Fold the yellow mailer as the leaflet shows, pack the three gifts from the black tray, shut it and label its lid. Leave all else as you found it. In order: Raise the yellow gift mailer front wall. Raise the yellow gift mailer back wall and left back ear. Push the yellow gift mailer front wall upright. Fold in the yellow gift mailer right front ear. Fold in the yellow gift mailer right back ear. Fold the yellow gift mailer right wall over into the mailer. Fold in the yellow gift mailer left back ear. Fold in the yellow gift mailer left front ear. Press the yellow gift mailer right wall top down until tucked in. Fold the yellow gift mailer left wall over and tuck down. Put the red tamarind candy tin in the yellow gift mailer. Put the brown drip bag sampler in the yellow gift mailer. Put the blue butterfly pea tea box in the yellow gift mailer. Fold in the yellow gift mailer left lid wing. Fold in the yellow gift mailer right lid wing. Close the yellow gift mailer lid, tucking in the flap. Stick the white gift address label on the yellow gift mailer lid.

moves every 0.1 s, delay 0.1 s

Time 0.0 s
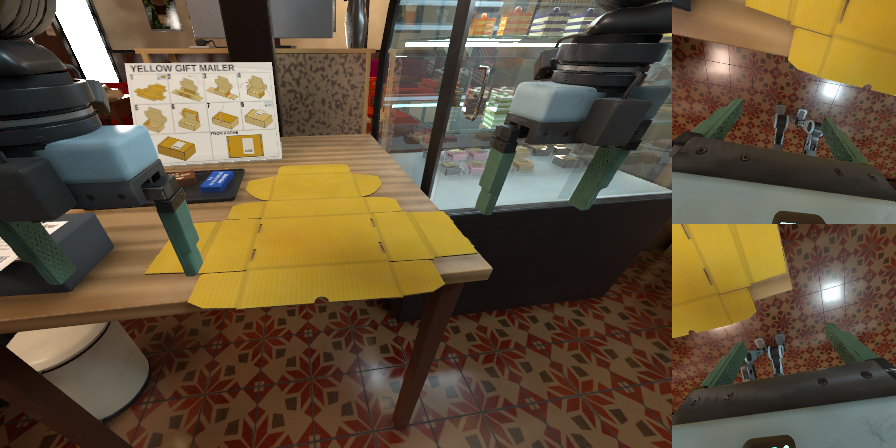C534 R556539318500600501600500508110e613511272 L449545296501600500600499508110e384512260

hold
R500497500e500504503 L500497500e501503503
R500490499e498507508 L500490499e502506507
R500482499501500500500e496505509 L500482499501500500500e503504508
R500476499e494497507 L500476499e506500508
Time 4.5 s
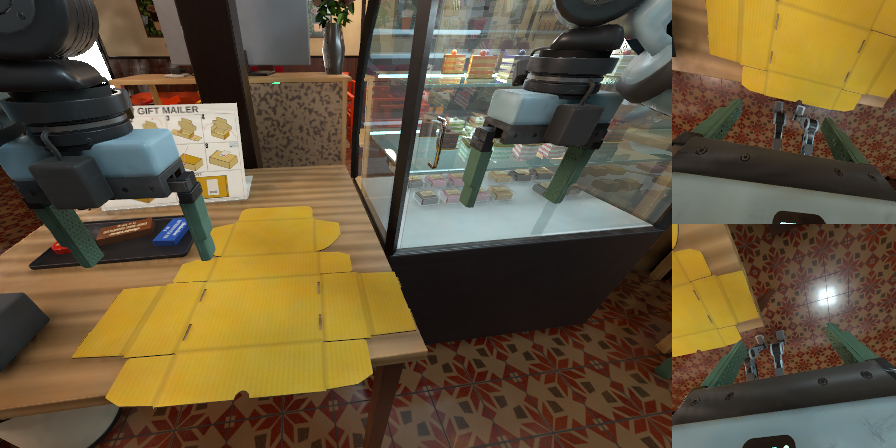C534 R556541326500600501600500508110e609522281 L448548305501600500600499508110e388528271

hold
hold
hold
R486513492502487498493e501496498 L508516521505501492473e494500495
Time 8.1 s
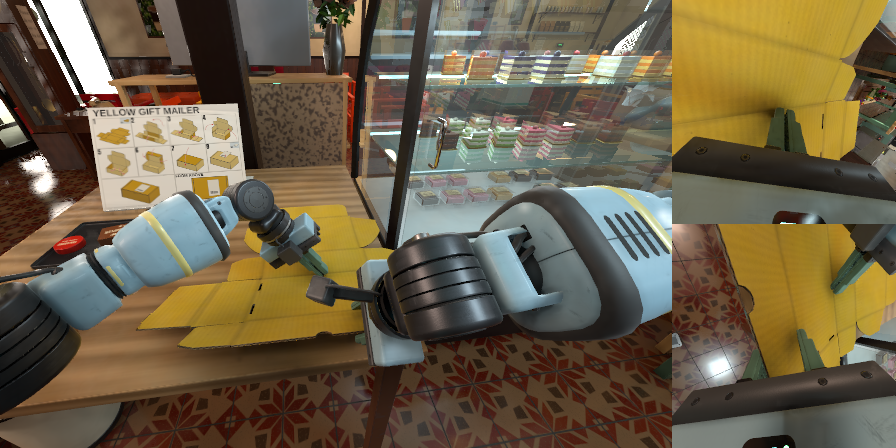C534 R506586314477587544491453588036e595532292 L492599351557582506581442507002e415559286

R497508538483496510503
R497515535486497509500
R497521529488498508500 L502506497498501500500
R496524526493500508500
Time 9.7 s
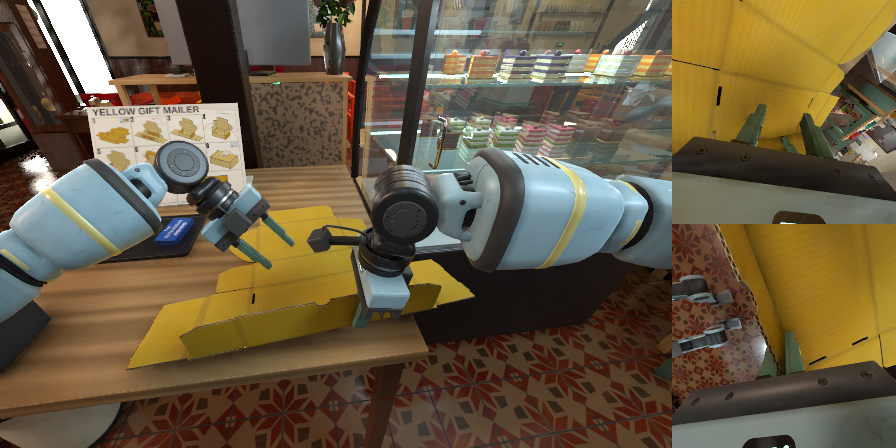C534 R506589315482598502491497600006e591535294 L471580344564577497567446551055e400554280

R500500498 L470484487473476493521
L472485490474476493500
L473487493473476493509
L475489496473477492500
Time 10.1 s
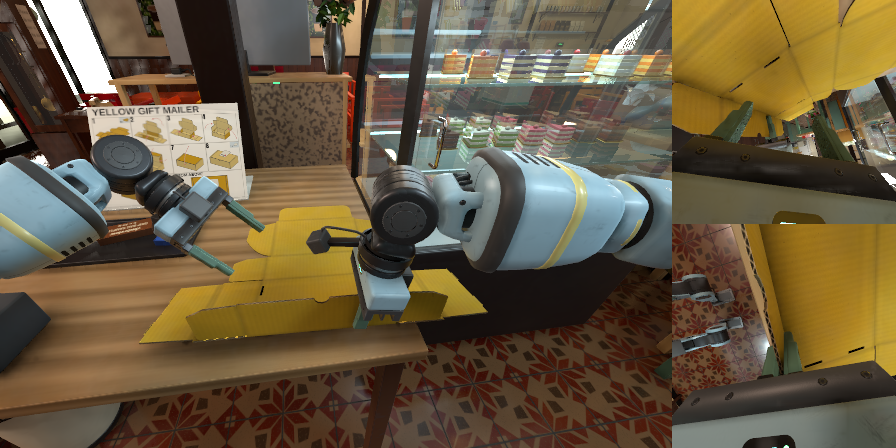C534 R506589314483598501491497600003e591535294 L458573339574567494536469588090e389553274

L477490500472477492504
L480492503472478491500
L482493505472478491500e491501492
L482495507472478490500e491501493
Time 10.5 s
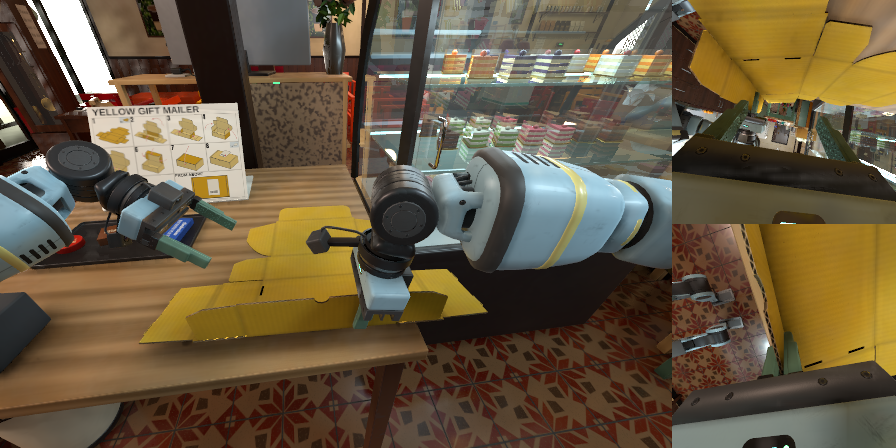C534 R506589314483598501491497600003e591535294 L448569339584554495501507600095e383554269

L483496509472479490500e493502493
L485500510472480491500
R501498498498500501500 L487502511471480491491
R504486489495500505500 L490507511470481491500
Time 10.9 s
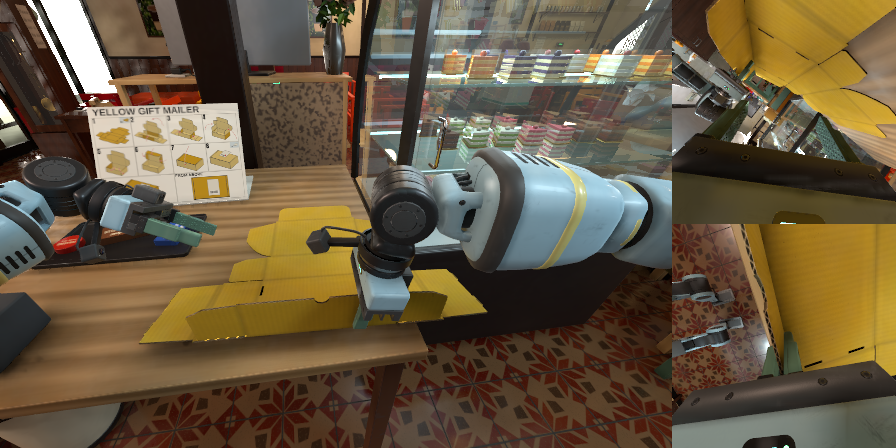C534 R506589314483598501491497600003e591535294 L441568343591541502476549584094e380555267

R508473478493500510500 L493513511469483491488
R512466474491500513500 L498521511468486491500
R514467475491500513500e532498483 L502525511469488492500
R509479485494500509500 L502517507480493495500
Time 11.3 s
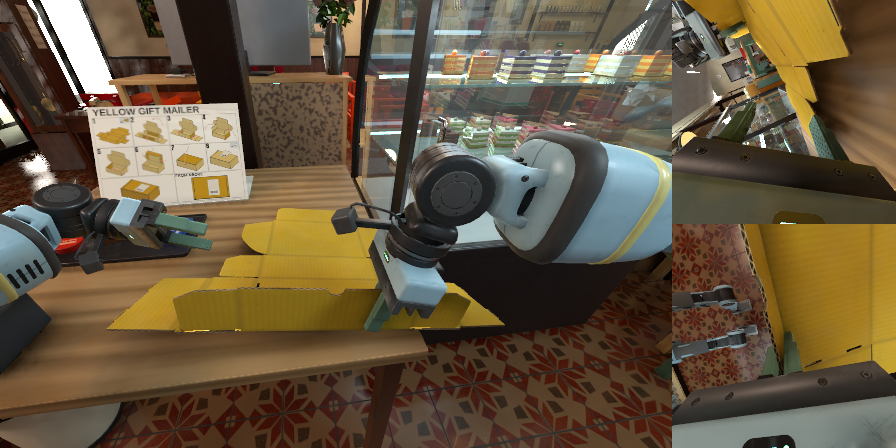C534 R510578305469595492490506599002e600535290 L439575348595531508469584545075e381559267

R503492494 L501506502
hold
R499501500498500500500
hold
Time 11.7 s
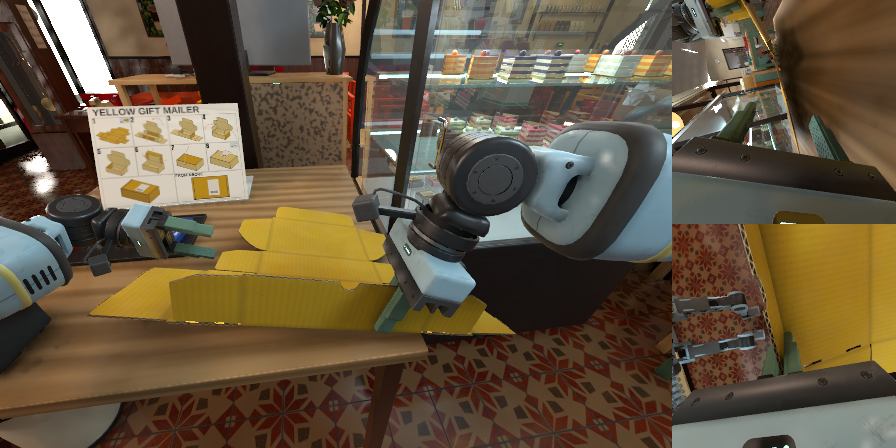C534 R512574303464593489490508599002e606534287 L439578349595529508470589533075e383561268

hold
R500496500 L522507495499506497495
R500493500 L544513491499511494477e521511514
R500494500 L555515493499513492500
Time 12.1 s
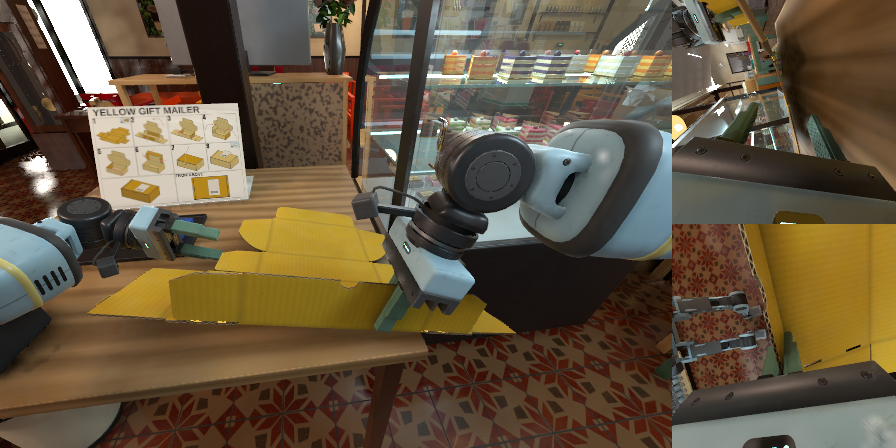C534 R512573303464592488490509599002e605534287 L446580348596526502475590534063e384562269

L550510498500511492474
L540508500500509495500e535514516
R500501500 L527504501501506498471e525507512
R499503500 L514503502e514501507
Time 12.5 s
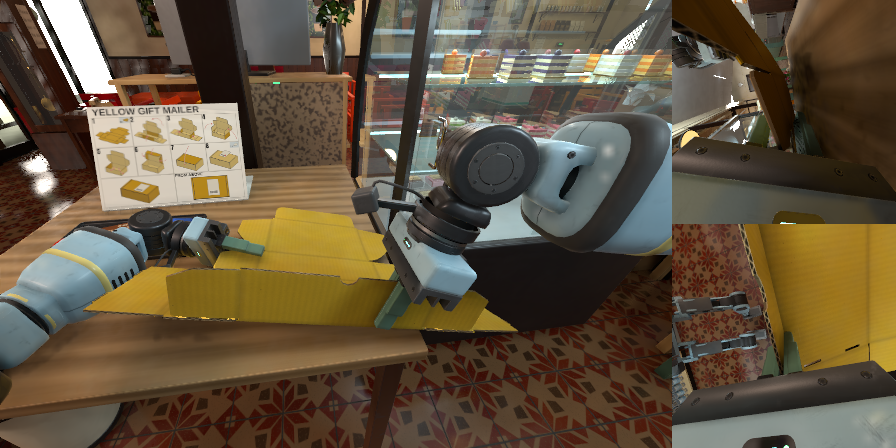C534 R512572303464592488490509599002e605533287 L465584347598518488488592537023e399568277

R497505502500500500500 L506499502501501502484e506497504
R494510504502499500500 L502497504502500503500e503494502
R493515504502498499500 L500496506504499504500
R494516503501497500500 L498496505506499503500
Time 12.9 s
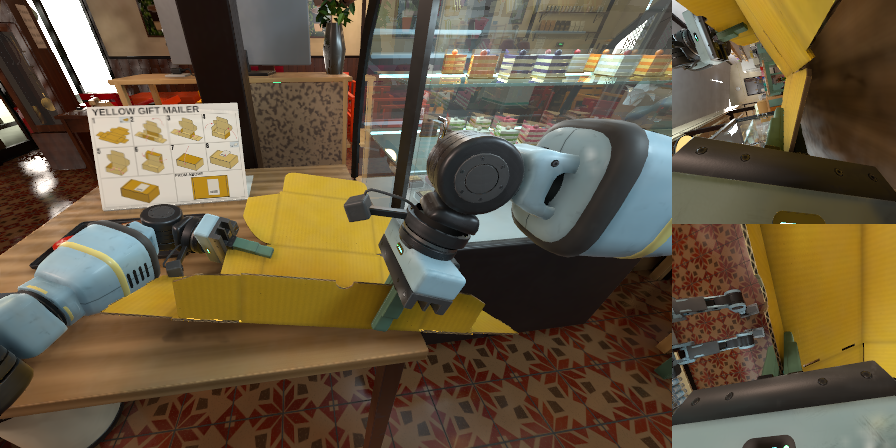C534 R511576304467594490492508599003e603533288 L467584348597521486485591538003e403567279

R495516503501498499500 L500496502509500502500
R494517506502498498500 L501497501520502501500
R492519509503498496500 L501498500532504499500
R491521511504499495500 L500502499537505498500
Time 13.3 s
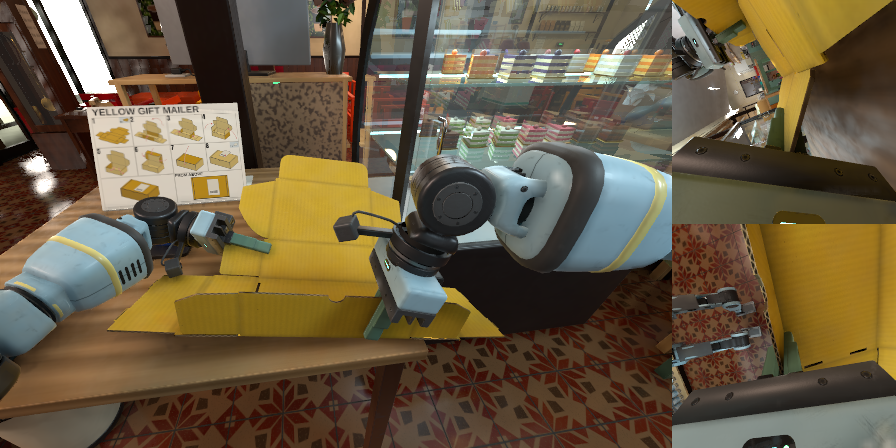C534 R509583306470595491491507599003e601536290 L466582350596526492483580557002e401565279

R492521512504499495500e483501508 L500504497538505498500
R493521512504499495500e484500507 L501505496539504499500
R494520513505499495517 L501507495539503499500
R494519513505499495500 L500512494537503498500
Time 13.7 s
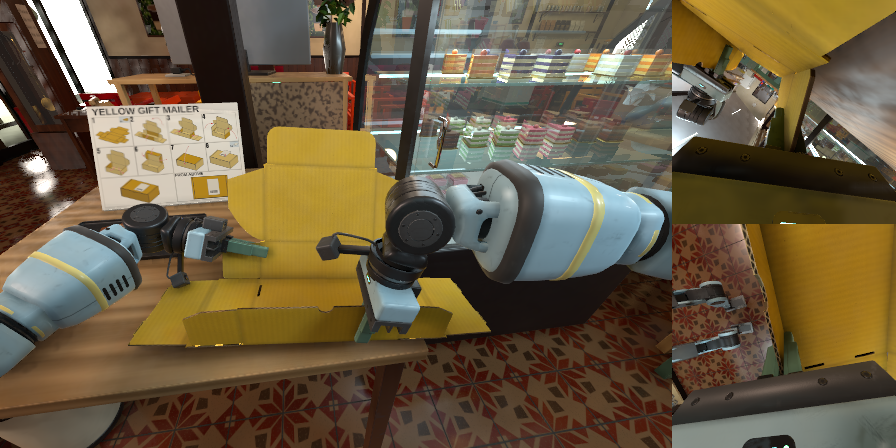C534 R507592310477597496492502600003e595538293 L464584350597526502488537592002e395570274

R496514513504498495500 L501515495533502498500e491520485
R501493508502499496500 L499511497521501500500
R506471503501501498500
R512459498500505500500
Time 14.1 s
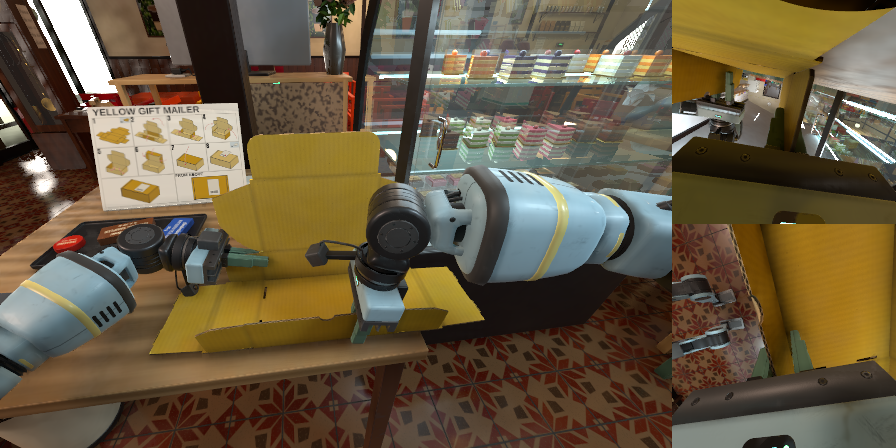C534 R506593314482598500491498600020e590538295 L465587348597521510490500599002e391577268

R516457495499511501497e517477489 L499506500501501502500e500499501
R519469493499520502500e521480487
R520487493498528503495
R520498493498532503500
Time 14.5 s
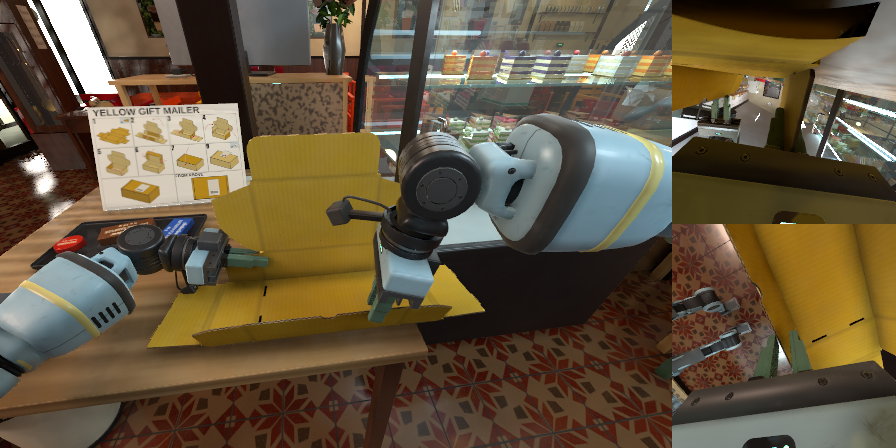C534 R513578312480598504513499599014e597529291 L465588348597521510490498599002e391577268

R520502494498533503500
R519503493498532503500
R519503493498532503496e520497486
R519503493498532503500e520495485
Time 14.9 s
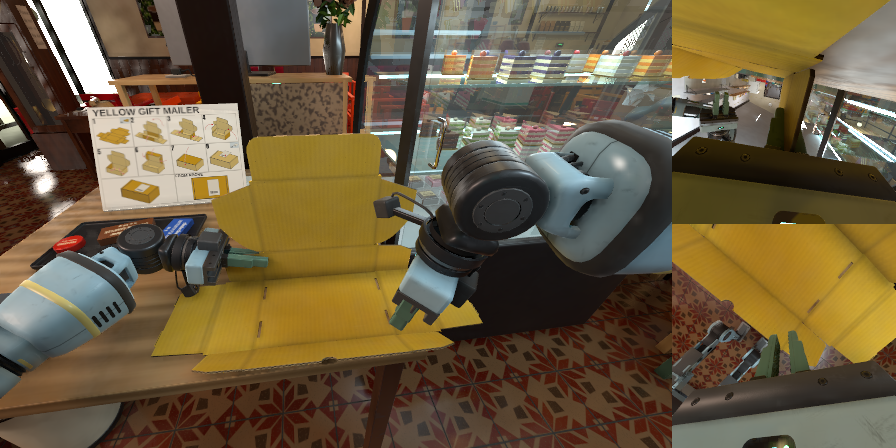C534 R521579308479597511557503582010e607529285 L464588348597521510490498600002e391577268

R519502494498532504500
R519503494498532504500
R519503494498532503497
R519503493497532503500
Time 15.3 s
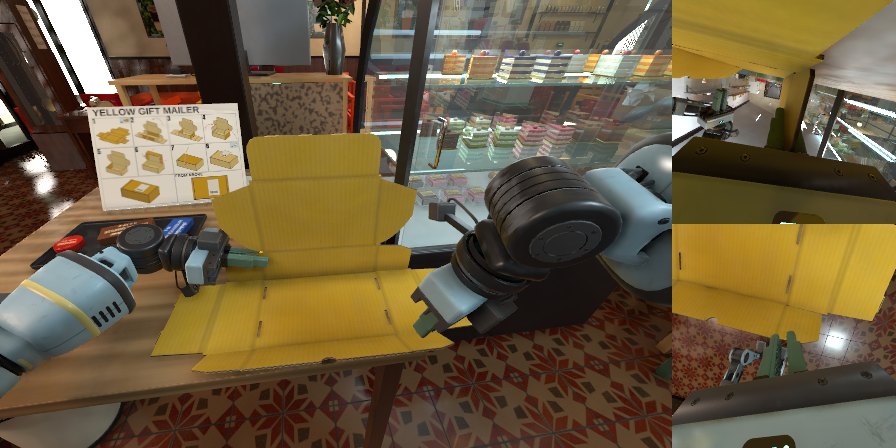C534 R530580305480596519588509546004e615529279 L464587348597521510490498600002e391577268

R518502494498530503500
R512501496499519502500
hold
hold
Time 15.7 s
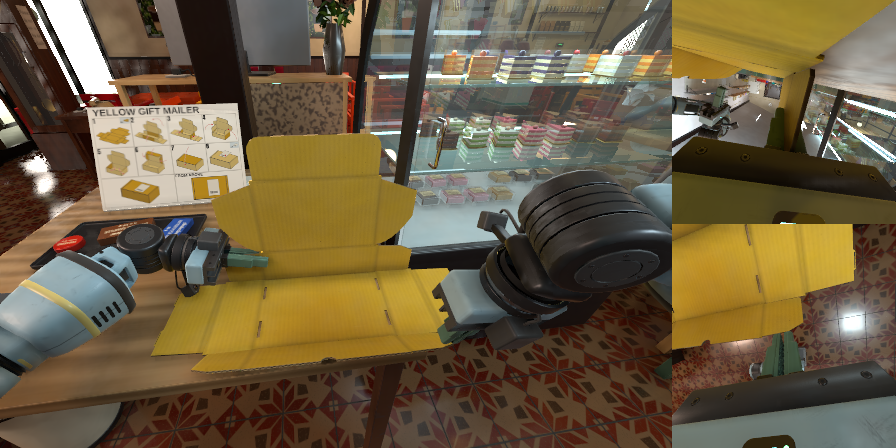C534 R536580303484596523598514513004e620530274 L464587348597521510490498600002e391577268

hold
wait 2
R499501501
Re499497500
hold
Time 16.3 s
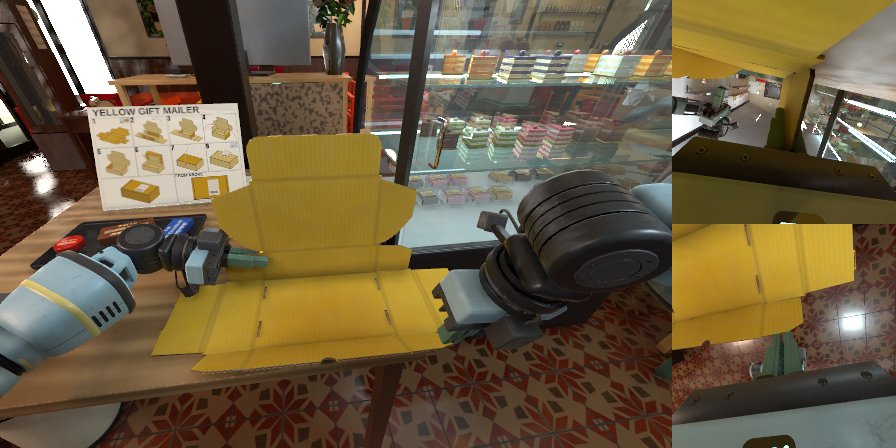C534 R536581303484596523598514513004e620530274 L464587348597521510490498600002e391577268

hold
hold
R480505488497500500500
R459511476494500499500
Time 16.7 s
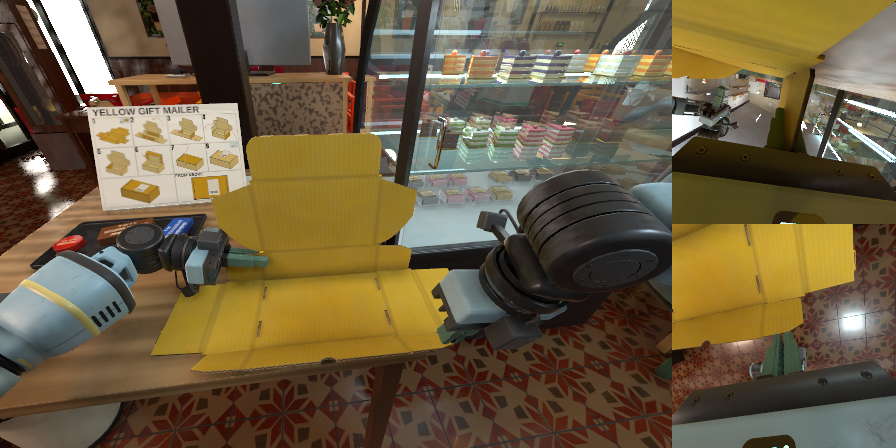C534 R535581303484596523598514513004e620529274 L464587348597521510490498600002e391577268

R448515477492500499500e450493536
R447516484491501499500e445496534
R447517490490501499500e444504531
R445518493491500499500e443509527
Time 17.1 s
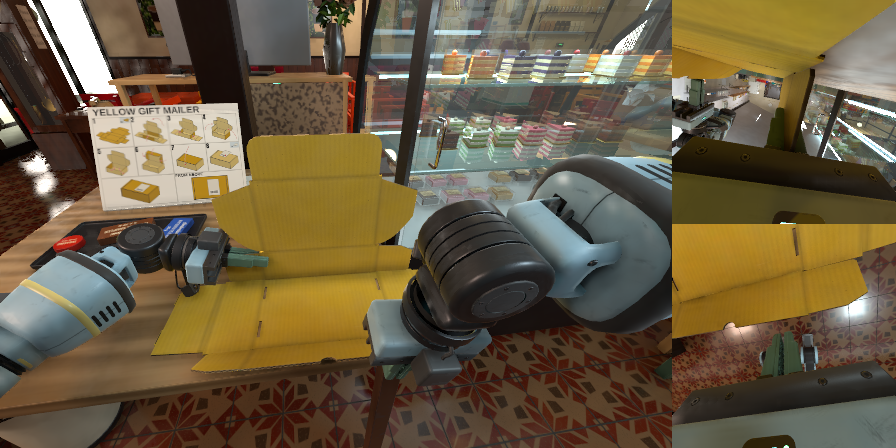C534 R513587294486598511599513511004e601527288 L465587348597521510490498600002e391577268

R444516497494500500500e443509521
R447512501496500500500e447507515
R466503514496500500500e468503507
R487494528496500500500
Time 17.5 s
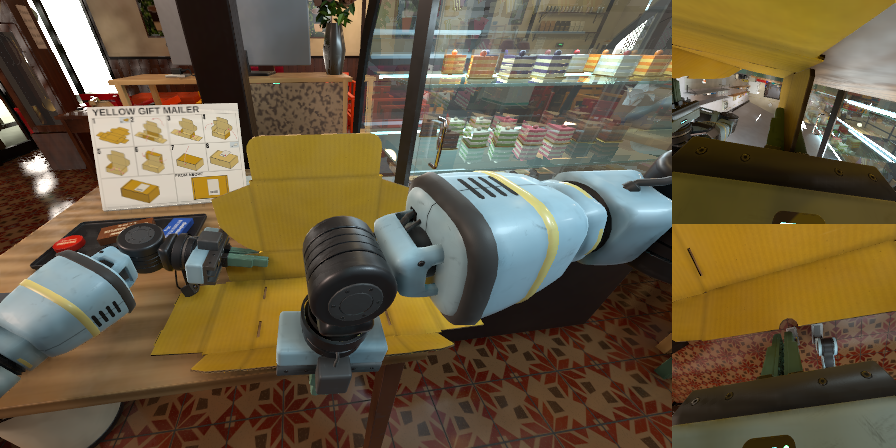C534 R490593293487599501599513510004e576530297 L465587348597521510491498600002e391577268

R496489538
R496491544
R497496544
R498501539
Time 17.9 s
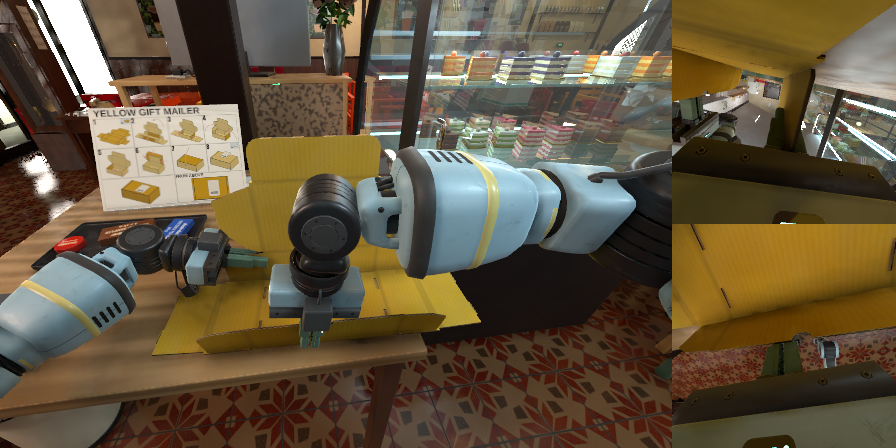C534 R487589308486599498599514509004e572531299 L464588349597521511490497599002e391577268

R498512532502500501500
R499521527505500501500e496510502
R500526521506500501500e497509502
R501528514506500500500e501510501
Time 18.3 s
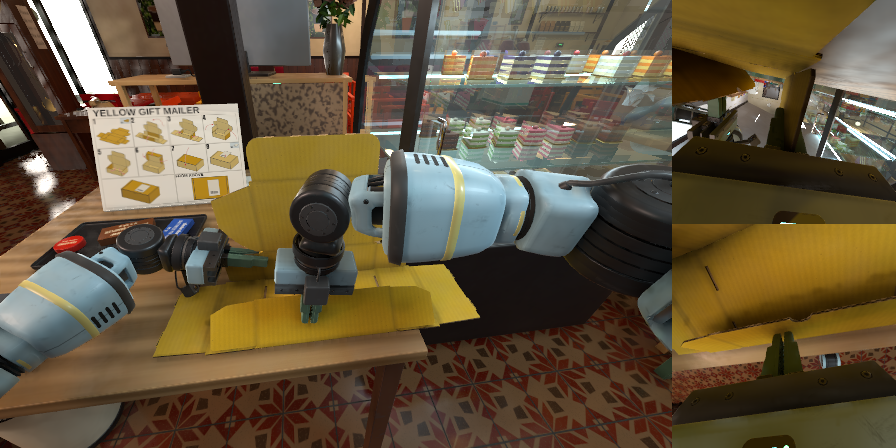C534 R486593320486599501599514510004e569534299 L464588349597521511489497599002e391577268

R501527512e500510501
R502524509
R499503504499500500500 L499503504499500500500
hold
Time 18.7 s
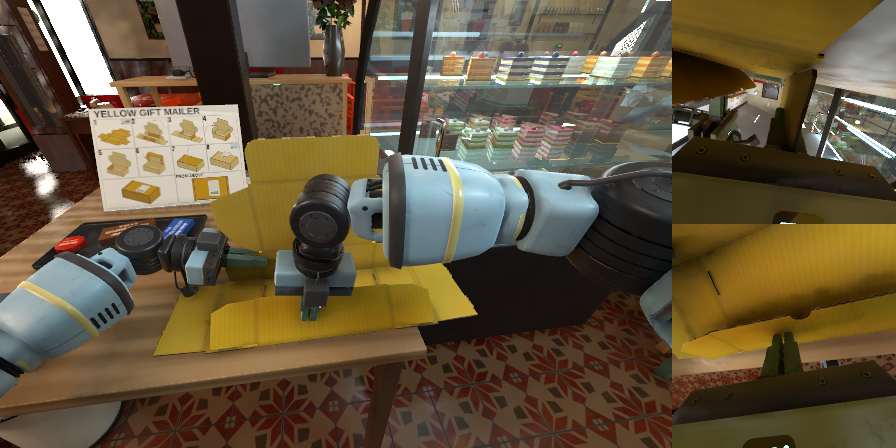C534 R486593321485599505598514510004e569534300 L464588349597521512488496599002e390578269

R499504504
hold
hold
R503498495502497500500
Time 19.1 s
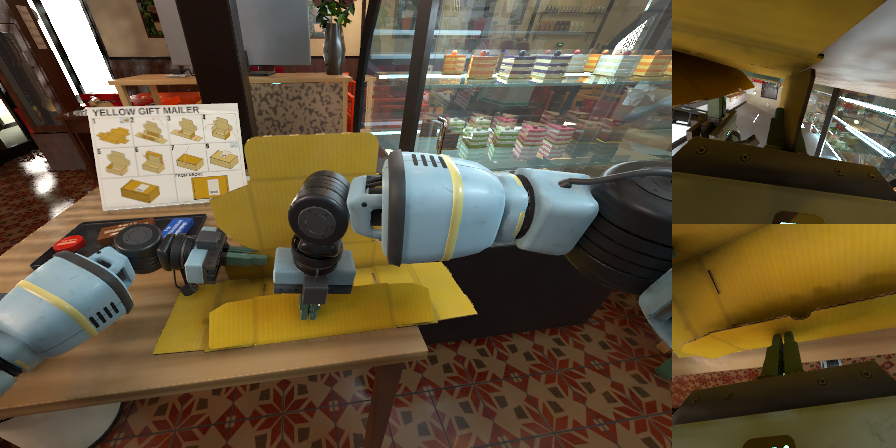C534 R486593321485599505598514510004e569534299 L464587350597521513488496599002e390577268

R506493488505496500500
R507493483509497501500
R509495481514499502500
R521500475517499503500e527484492
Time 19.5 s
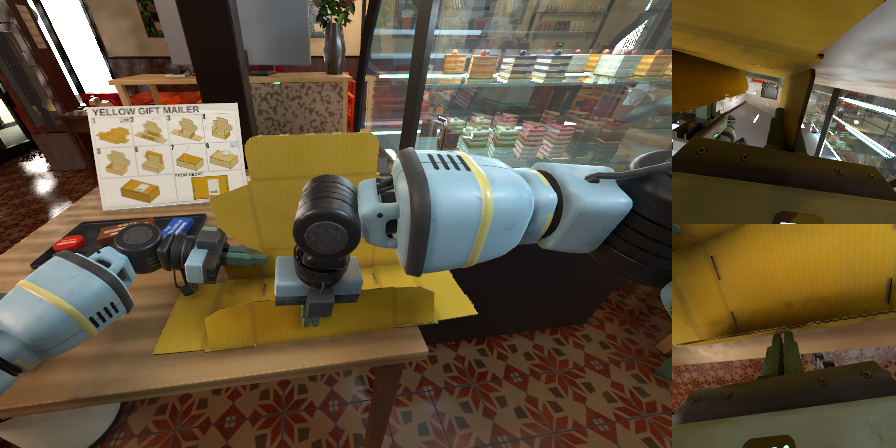C534 R487590315484598514598514516004e572531298 L464587349597521513488496599002e390577268

R536505471517499503500 Le501500500
R550506480512500502500
R557505494507500501500
R561507504
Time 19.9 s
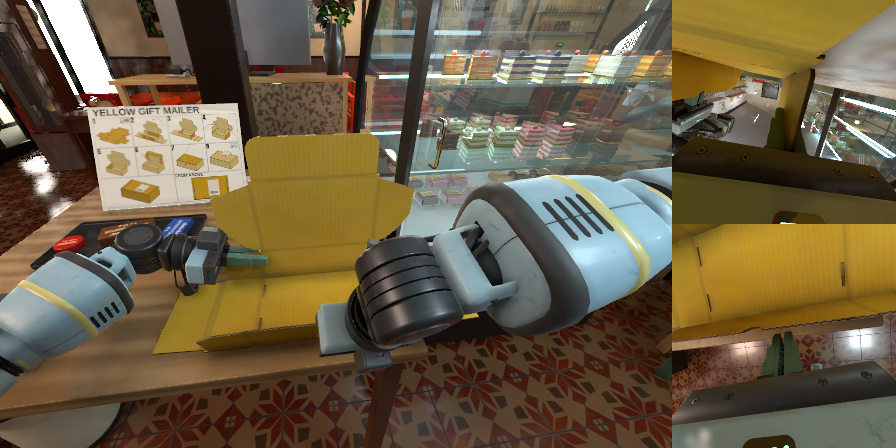C534 R504592306481592535597513519004e588526294 L464588349597521512488496599002e391577268

R562505508
R562506510e561510461
R559508511e553512459
R540506508e533510471
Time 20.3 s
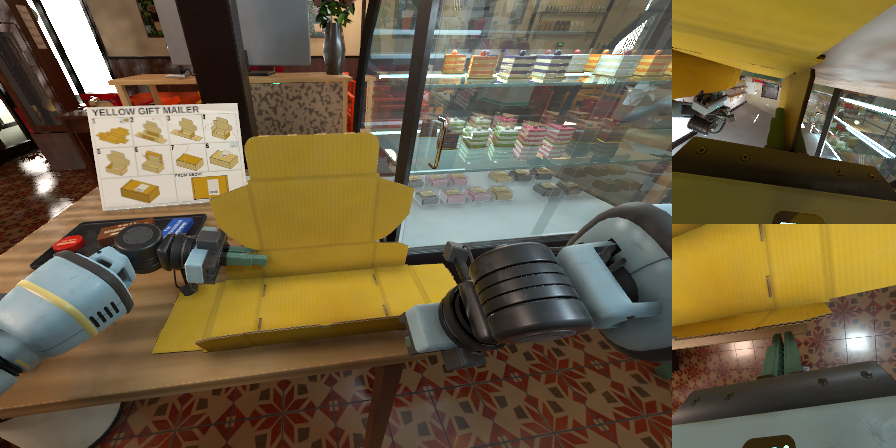C534 R531594309481591536597513519004e614531280 L464587349597521512488496599002e390577268

R516503503e513502488
Re501498499
hold
hold
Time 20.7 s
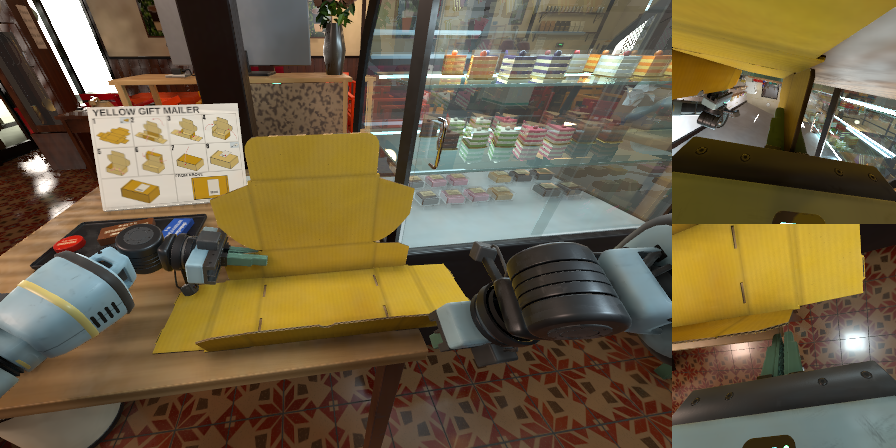C534 R538595311481592535597513519004e623533272 L464587349597521512488496599002e391577268

hold
hold
R498506512508501501500 L500504500
R496511524513502503500 L500505500
R496510528505501503500 L500505500500500500500
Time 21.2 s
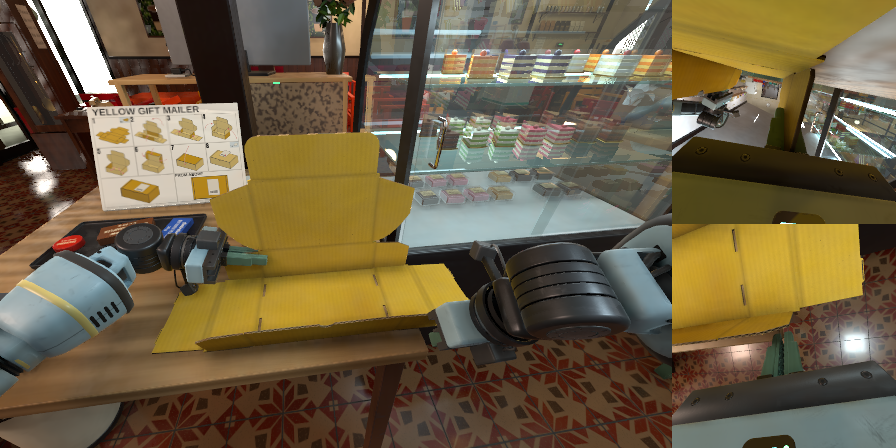C534 R538596313481590540597512519004e623534273 L464587349597521512488496599002e391577268

R496505529494499502500
R491502529484499502500
R485502527477499501500
R475503524476499500500e459495532
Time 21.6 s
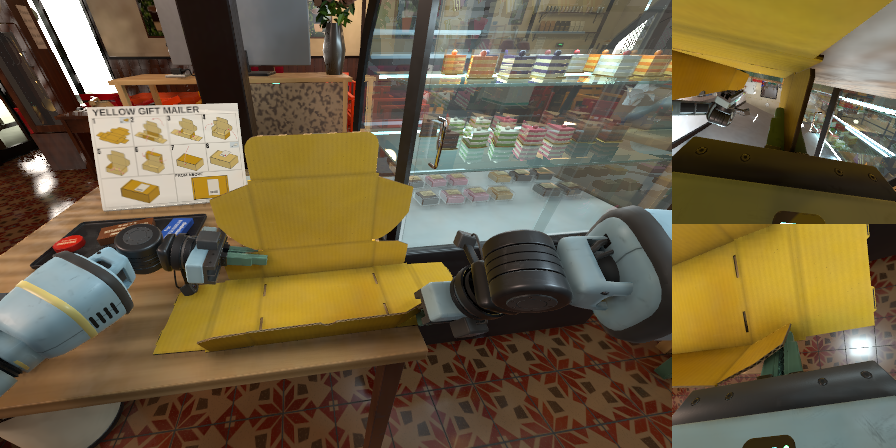C534 R536599325478591534597517518004e619535277 L463587350597521514487496599002e390577268

R467503518478500498500e452497533
R465503509483500495500e451498529
R467502501489500492500e453495523
R470501491496500491500 L502505498
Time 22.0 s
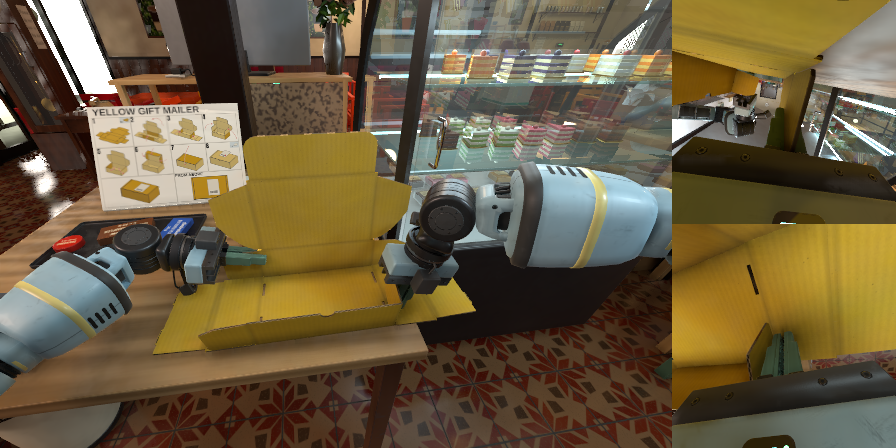C534 R524599331482598503598518513004e600533290 L463587350597521514487495599002e390577268

R472499484500500491500
R479497480501500493500
R486496480501500495500
R493498486
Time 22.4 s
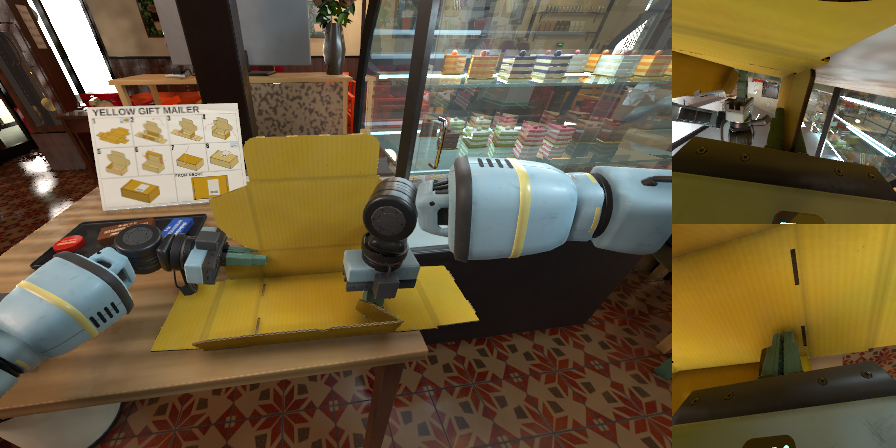C534 R512599326494600500599506512003e586530295 L464587349597521512488495599002e391577268

R499499496500500501500
R510499513499500508500
R522497527498500515500
R535493527499500522500e555518480
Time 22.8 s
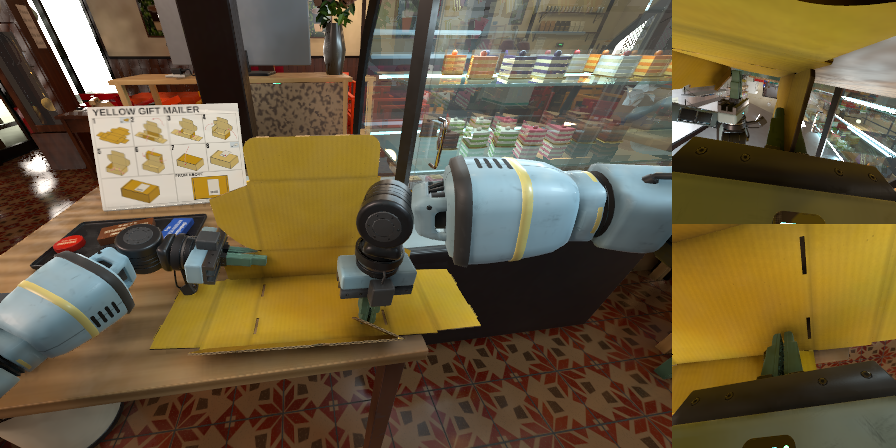C534 R512598324492600500599508513004e587530295 L464587349597521512489495599002e391577268

R542489520499500527500e564519470
R541486523498500528500
R538485532497500527500
R533484538496500527500
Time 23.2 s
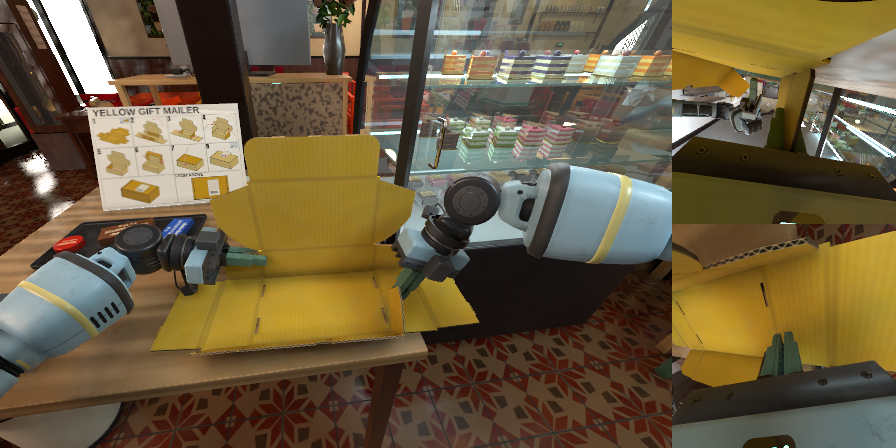C534 R528594335457590498589543512004e610539285 L463588349597521512488495599002e390577268

R530485540495499526500
R521492540497499520500
R511499539499500515500
R501503535499500512500
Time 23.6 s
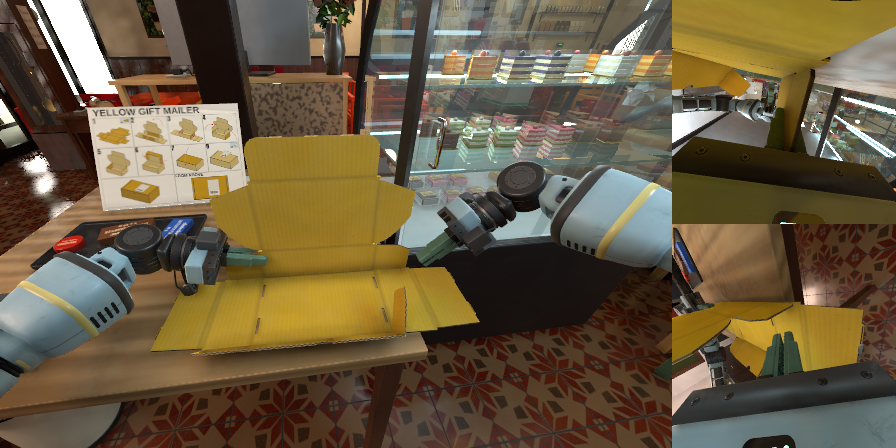C534 R541588351427568492568573509004e611549284 L463588349597521512488496599002e390577268

R484507526498500510500e464511520
R471509514499500508500e472509515
R477507497504500504500
R491503481508501500500
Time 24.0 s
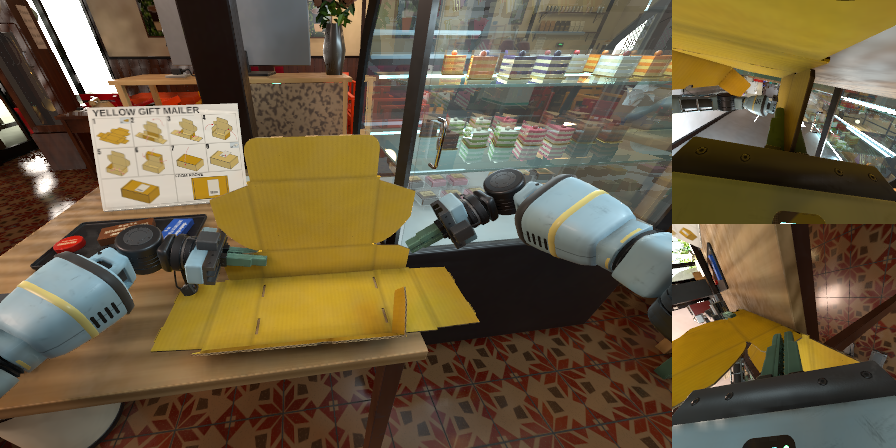C534 R536590362417556491555583508004e598555291 L464588349597521512488496599002e391577268

R498500474511501497500
R493501474515501493500
R487503476519502490500
R480505477519504485500
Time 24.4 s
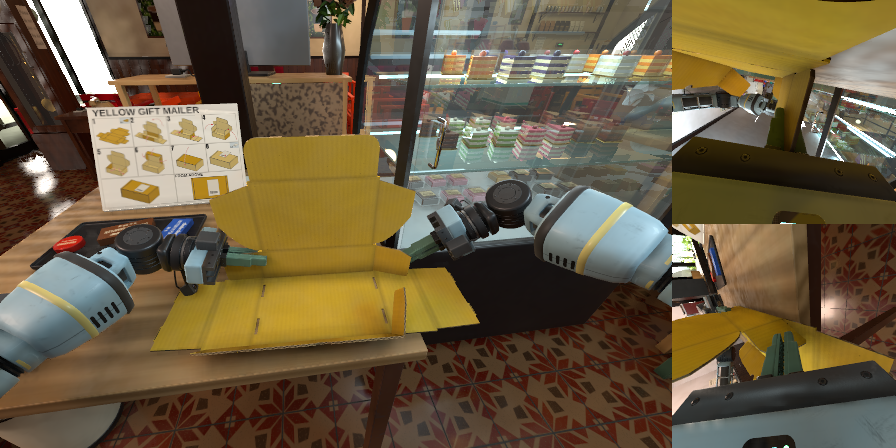C534 R533591353420560501559578520004e612554283 L463588349597521512489496599002e390577268

R475507480516506480500e505469498
R471506485513508478500
R470508490510509478500
R469506499509509480500
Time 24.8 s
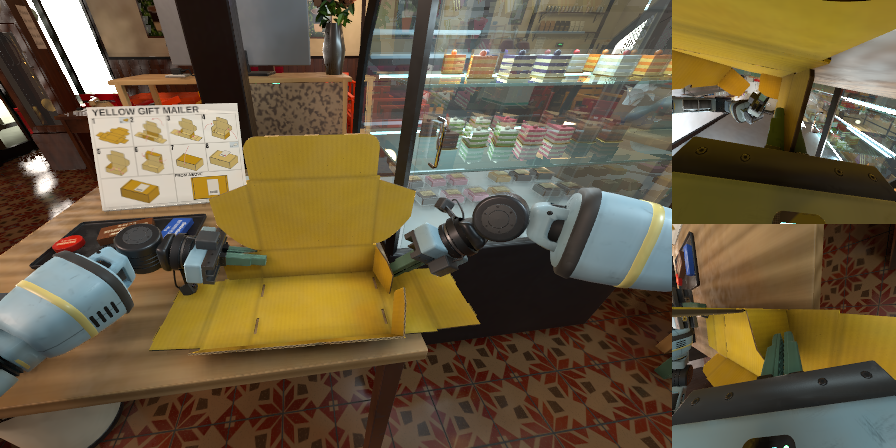C534 R523592345440576525579553531003e615543281 L463587349597521512489496599002e390577268

R469503507508508483500
R471500514506506487500
R476499521504505490500
R484499518502503494500
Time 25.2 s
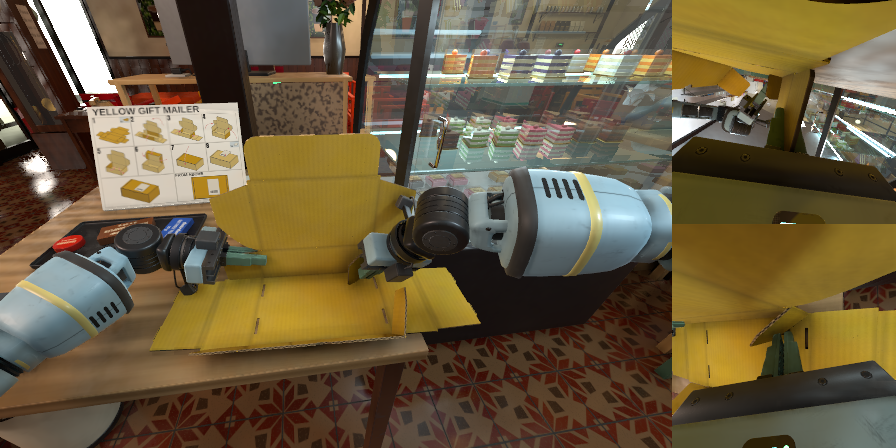C534 R511593347463584540592528526003e599533291 L464587349597521512488496599002e391577268

R493500509
hold
hold
R500500501
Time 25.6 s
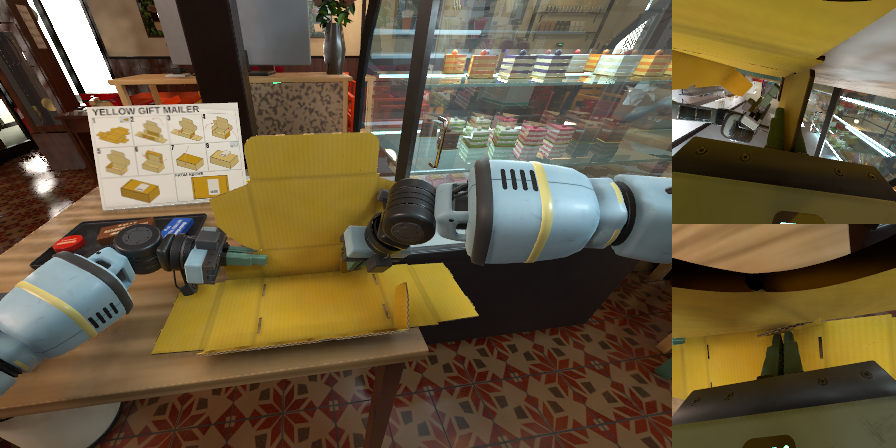C534 R506593351469585542594523524004e592532294 L464587349597521513488496599002e390577268

hold
hold
R501501501
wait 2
R502500498500500501500
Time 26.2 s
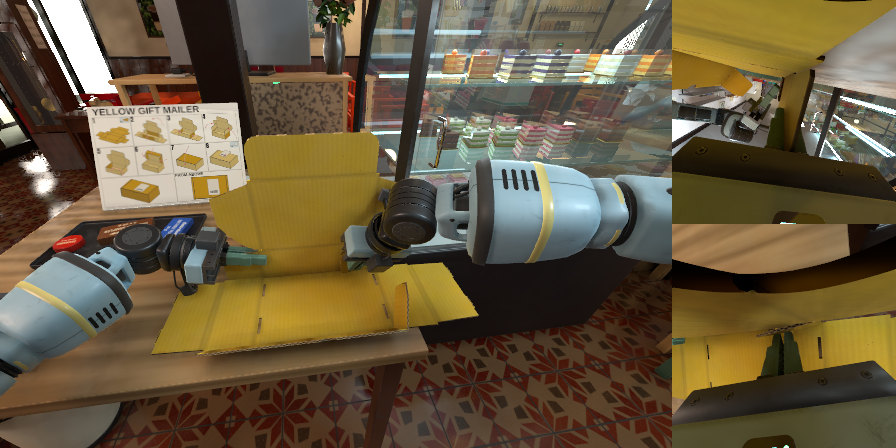C534 R507593351469585543594523524004e592532294 L464587349597521513488496599002e390577268

R513498486499496506500e525499489
R526496475497493512500e547507478
R538489480490494517500e556523471
R544484492482495519500e549538471
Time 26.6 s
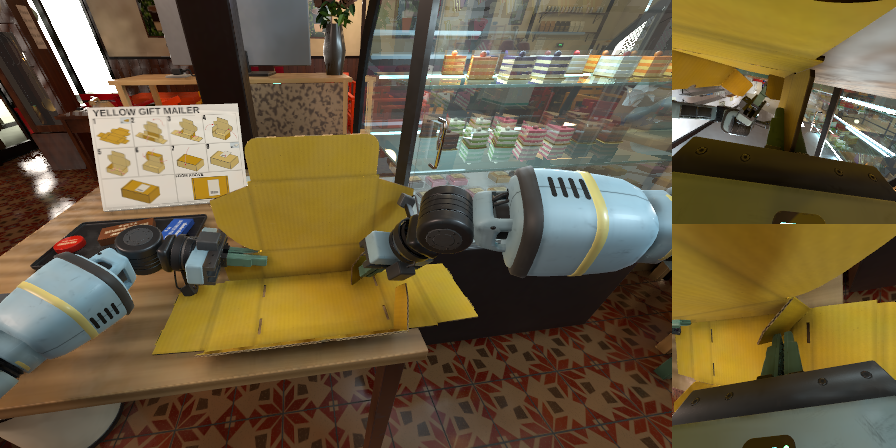C534 R514592344456582537589534529004e602534289 L464588349597521513488496599002e390577268

R545478498476502518500e533533477
R545478496471511514500
R542478495470517510500
R541479495469519507504
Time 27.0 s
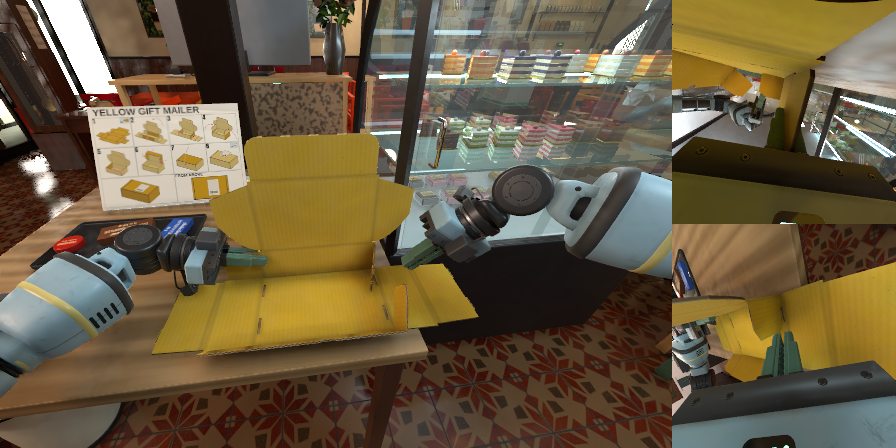C534 R533583342439578513579561503004e618545279 L464588349597521513488496599002e390577268

R539481495469520506500
R537484495470521505504
R535490495471522504500e510494489
R533495496471523503504
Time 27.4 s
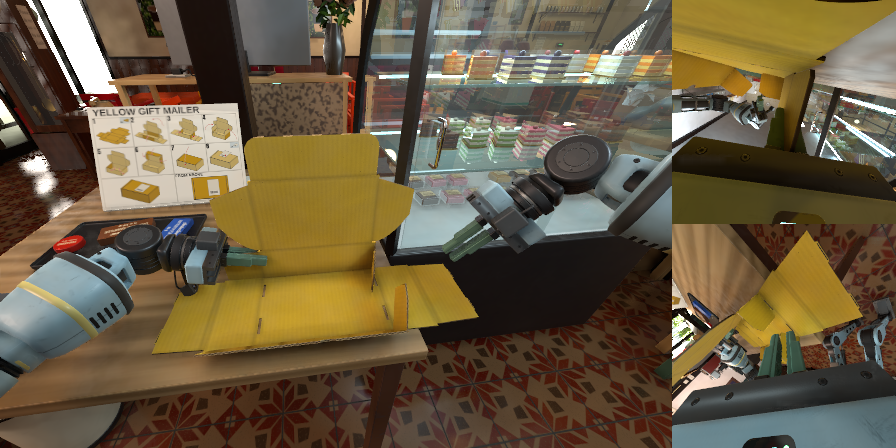C534 R550575340433574498566558452009e623544274 L464588349597521513488496599002e390577268

R529501497471523503500
R528505497471523502505
R527509497472523501500 L499501500500500498500
R525512497473524501500 L497495500501500494500
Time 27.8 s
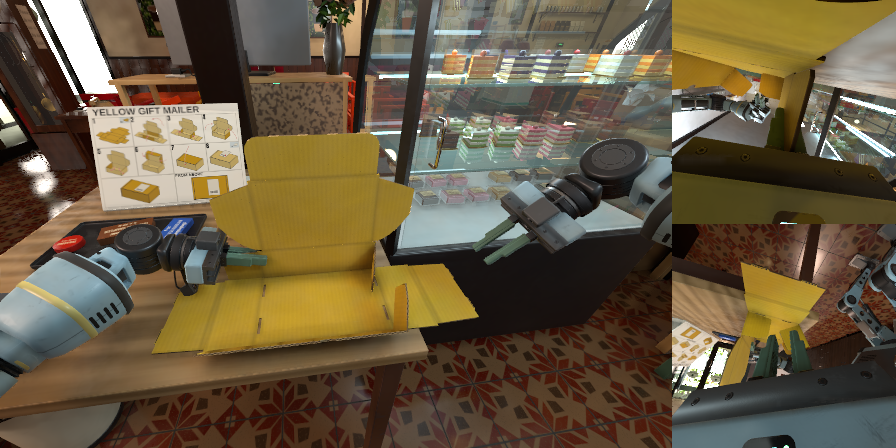C534 R563575338428569491540531414018e627543270 L464587349597521513488496599002e390577268

R517526497476521501500 L495489499501501491500
R507542497482515501500e503511495 L494486499501500491500
R484540496490508501500e499509500 L495490500501500493500
R460523494497503500524
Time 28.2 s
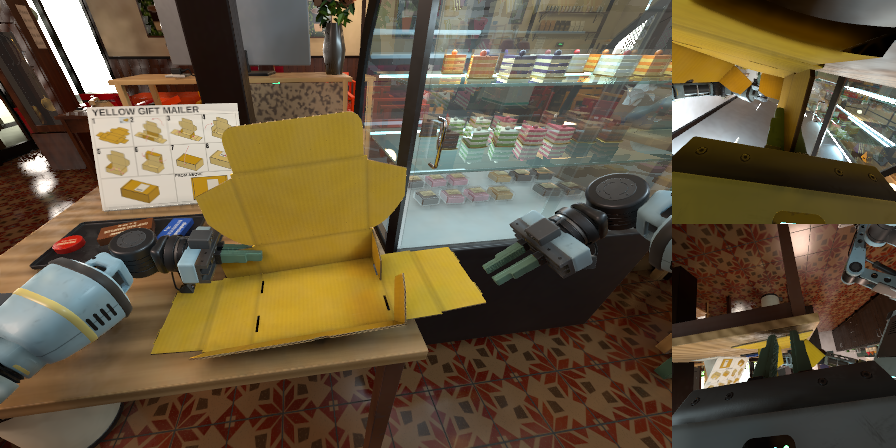C534 R568589336424564490514502401018e629547267 L462583349599510513488496599002e390580267

R458504490 L501503502497501501500
R474490487501500500540 L504510504492501505500
R480475486506500500529 L506512505490501507500
R473464484513500498537 L507513505491500507500
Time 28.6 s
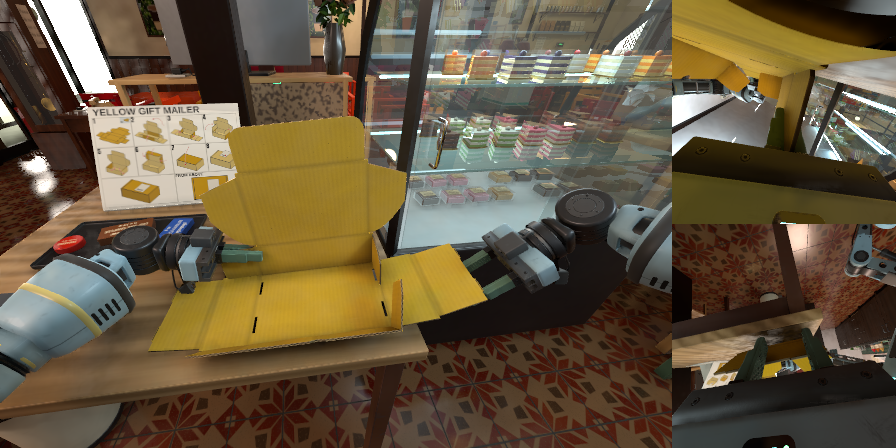C534 R554589332424564491513502401056e628548267 L462586350598514510489504599002e392578268

R467465481517498497500 L503511503495499506500
R467475479517496496526e504487494
R467488479515495495500e501488498 L500505500501499502500
R465496479515496494510 L500505499503500502500
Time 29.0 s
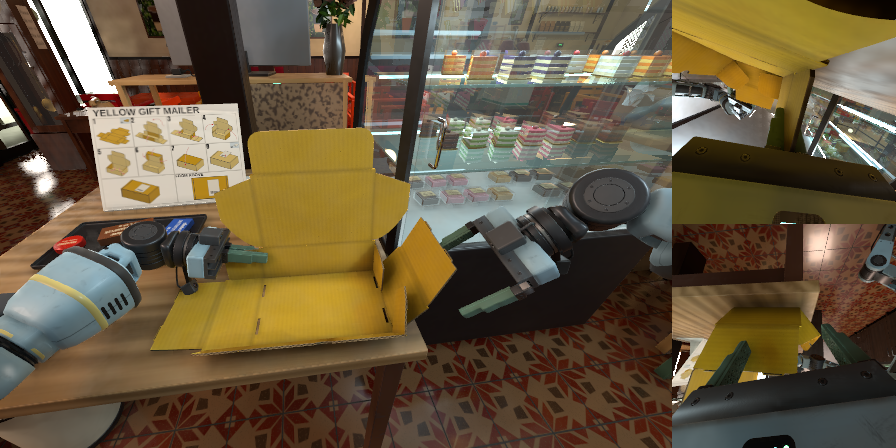C534 R541576324428569505517524404104e631543263 L463588351598520509489510599002e394576271

R462502481517497493500 L500505497507500502500
R461509485518498492500 L500505495511499503500
R467511491518501491500e486486517 L500505495510499504500
R476514495517505491500e484483516 L500505498504500505500
